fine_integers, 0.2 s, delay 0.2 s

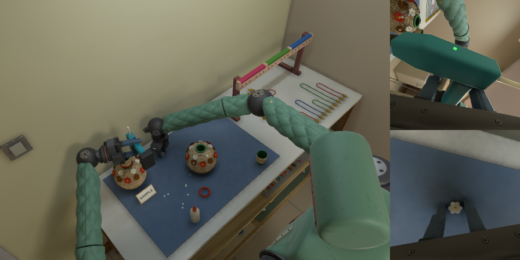R 923 -57 803, 0 0 -100, 44 -90 0, 34. L 797 107 1122, -44 -90 1, 12 -5 99, 49. Base. Camera 53 427 2083, 51 -42 -75, -67 -74 -4
92296,-5725,80295,-30555,-7132,51,3387,79684,10665,112186,15637,-2524,-4596,4862,0,0,0

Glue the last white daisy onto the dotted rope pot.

92386,-5723,80305,-30580,-7134,38,2632,79687,10675,112220,15646,-2506,-4611,4766,4,0,3
